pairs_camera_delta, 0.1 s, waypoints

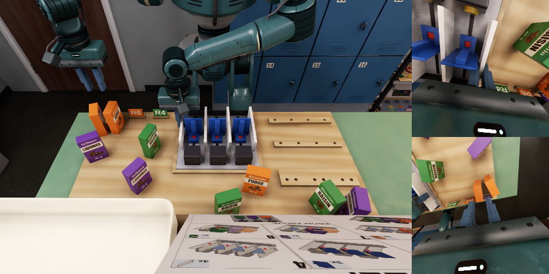R -301 -141 653, 1 64 77, -100 0 1, 26. L -72 -45 740, 1 65 76, -100 0 1, 7. Base. Camera 1447, -1 -65 -76

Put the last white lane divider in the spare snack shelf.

R: position x=+0 y=+0 z=+0 rotation rx=+0.0 ry=+0.2 rz=+0.1 | L: position x=+0 y=+5 z=+5 rotation rx=+0.6 ry=-0.4 rz=-0.4 grip=-7 | base forward=+0 left=+0 turn_left=+0.0
